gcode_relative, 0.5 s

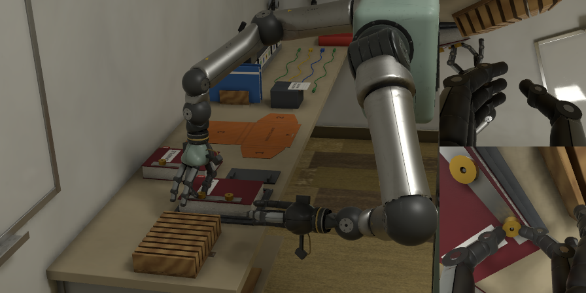R 576 -28 73, 3 6 -100, 50 86 6, 14, tips 0 -17 143, 23 81 144, 0 14 145, -23 78 145. L 357 200 138, 98 -18 -7, 19 91 37, 15, tips 0 18 144, 23 -15 146, 0 -15 146, -23 -15 146. Base. Camera -31 1720 956, 27 -89 -38, -96 -27 -6

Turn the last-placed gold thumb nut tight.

T1 G91 G1 X-0.6 Y0.5 Z-0.2 A-0.2 B0.0 C8.4 S19.4
T1 M100 (thumb) 0.0 -11.8 2.6
T1 M100 (middle) 0.0 15.8 5.0
T2 G91 G1 X0.0 Y0.0 Z0.0 A0.0 B0.0 C0.0 S14.9
